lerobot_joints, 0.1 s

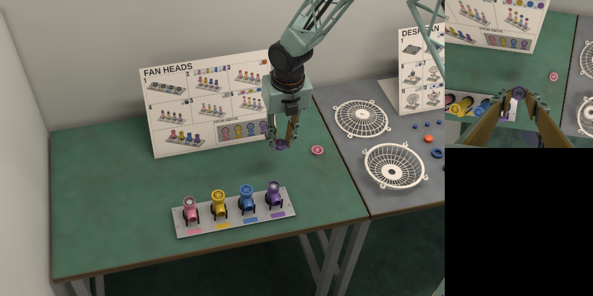R joints 61 41 114 -2 24 31, 366 -619 960, 0 -2 -100, -100 1 0, 38. Torso joints 215. Base. Camera 758 382 2144, -14 -64 -75, -98 22 -1
{"j1.pos": 61.2, "j2.pos": 40.8, "j3.pos": 114.0, "j4.pos": -1.9, "j5.pos": 24.2, "j6.pos": 30.8, "grip.pos": 22, "t1.pos": 215.2, "forward.pos": 0.0, "left.pos": 0.0, "turn_left.pos": 0.0}

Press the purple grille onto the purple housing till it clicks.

{"j1.pos": 57.6, "j2.pos": 40.6, "j3.pos": 117.8, "j4.pos": 0.2, "j5.pos": 21.6, "j6.pos": 32.4, "grip.pos": 17, "t1.pos": 215.2, "forward.pos": 0.1, "left.pos": 0.0, "turn_left.pos": 0.0}
